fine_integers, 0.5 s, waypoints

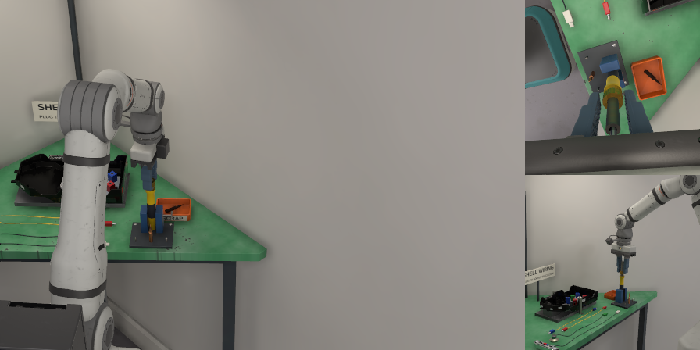R 560 -56 158, 0 0 -100, 99 -14 0, 28. Camera -994 -341 1409, 79 1 -62, 4 -100 3
55982,-5636,15849,-23680,-20626,28,2812

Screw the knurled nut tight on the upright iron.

56039,-5632,15807,-30947,-5367,-59,0
